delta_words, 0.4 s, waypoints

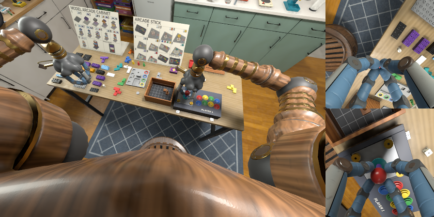R 169 607 387, 0 100 -1, 99 0 12, 36, tips 0 -30 179, 27 0 178, 0 26 178, -29 -1 179. L -459 532 421, 0 100 0, -89 0 45, 5, tips 0 12 178, 13 0 177, 0 -12 178, -11 0 178. Base. Camera 1520, 1 91 41, 100 -1 0

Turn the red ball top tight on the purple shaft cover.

R right 0 ccw 33 open 7t500498500i504500500m500505501r497500500 L right 0 cw 1 close 5t500498499i498500500m500503499r503500498 B500500500
